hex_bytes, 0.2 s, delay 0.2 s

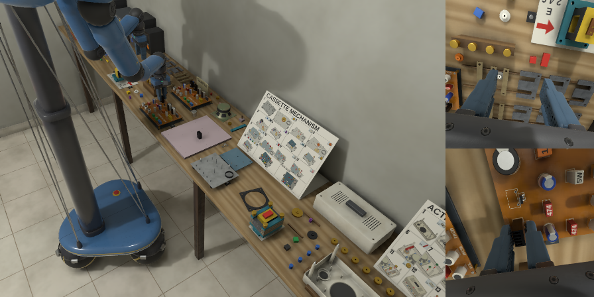R -289 1025 1600, 0 100 0, -81 0 -59, 21. L -426 886 1815, 0 100 0, -57 0 82, 60. Base. Camera 1068, 3 65 76, 100 -4 0

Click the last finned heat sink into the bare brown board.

82B801778800800800C958008008008008008005DB800800800
